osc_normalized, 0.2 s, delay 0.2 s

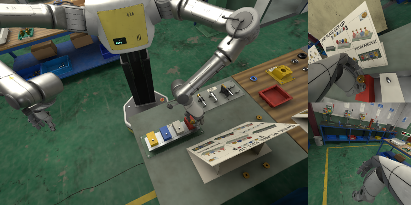R 541 -402 337, 35 -12 -93, -49 -87 -7, 51, tips 13 17 134, 26 84 135, 7 84 136, -11 43 71. L 556 255 106, 0 1 -100, -75 -66 0, 21, tips 15 -31 134, 25 -68 135, 6 -69 135, -11 -46 60. Base. Camera 886 43 880, -55 3 -84, 18 98 -9

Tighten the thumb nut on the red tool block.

[0.000, 0.003, 0.001, 0.000, 0.000, 0.000, 0.03, 0.000, 0.000, 0.000, 0.000, 0.000, 0.000, 0.000, 0.000, 0.000, 0.000, 0.000, 0.000, -0.003, 0.004, -0.001, 0.001, 0.000, -0.388, 0.87, 0.000, 0.021, 0.007, 0.003, -0.010, 0.006, -0.003, -0.009, 0.002, 0.000, 0.000, 0.000, 0.000, 0.000, 0.000]
